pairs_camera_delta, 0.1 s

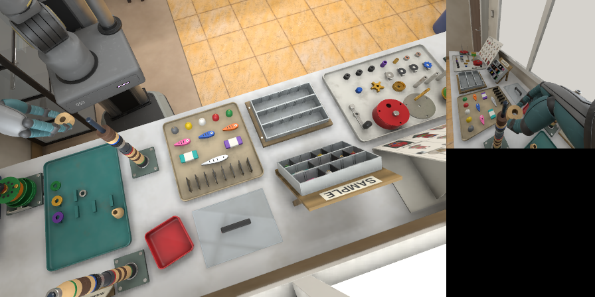R -297 -50 422, 38 -5 92, 75 60 -28, 15, tips 12 19 104, 13 56 105, 5 37 53. Base. Camera 1419, -6 -35 -93

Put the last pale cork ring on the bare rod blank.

position x=+34 y=-13 z=-3 rotation rx=+0.0 ry=+0.3 rz=-0.2 grip=-15 thumb thumb_x=+1 thumb_y=+10 thumb_z=-3 index index_x=+1 index_y=-11 index_z=-3 middle middle_x=+0 middle_y=+0 middle_z=+0 | base forward=+0 left=+0 turn_left=+0.0
